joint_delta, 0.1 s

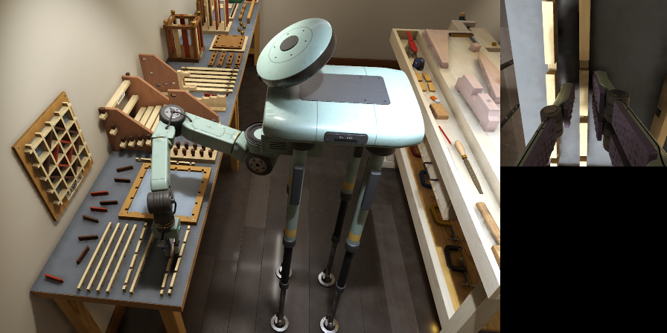R joints 15 105 -92 120 -78 81 11, 520 297 29, 0 0 -100, 100 5 0, 18. Torso joints 617. Base. Camera 146 1031 1133, 9 -73 -68, -99 -11 -1

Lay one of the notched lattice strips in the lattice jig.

R500502500503496499504482 B500500500
